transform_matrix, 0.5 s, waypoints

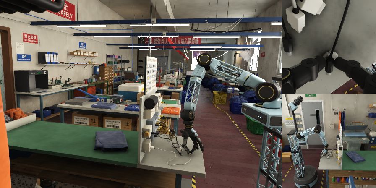R 542 -86 35, -11 13 -99, -89 -46 4, 13, tips 0 -18 174, 30 98 175, 0 19 176, -30 95 176. Base. Camera 876 1412 702, 4 -99 -15, -100 -5 3
matrix: 0.448 -0.887 -0.109 0.542 -0.878 -0.459 0.131 -0.086 -0.167 0.037 -0.985 0.035; gripper: 0.013; thumb: 0.000 -0.018 0.174; index: 0.030 0.098 0.175; middle: 0.000 0.019 0.176; ring: -0.030 0.095 0.176
base: 0.000 0.000 0.000

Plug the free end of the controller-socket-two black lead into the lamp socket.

matrix: 0.451 -0.886 -0.106 0.543 -0.877 -0.462 0.131 -0.086 -0.166 0.034 -0.986 0.032; gripper: 0.012; index: 0.030 0.099 0.175; middle: 0.000 0.019 0.175
